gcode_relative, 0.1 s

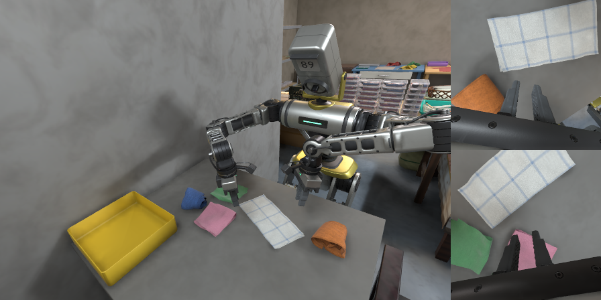R 489 -101 108, -10 10 -99, 72 69 0, 22. L 348 79 108, 11 -11 -99, -72 -69 0, 22. Base. Camera 943 330 637, -63 -63 -45, -68 73 -8

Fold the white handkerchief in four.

T1 G91 G1 X2.3 Y3.9 Z-1.5 A0.3 B0.3 C2.8 S22.1
T2 G91 G1 X-7.5 Y-5.6 Z-1.6 A-0.2 B-0.4 C2.7 S22.1
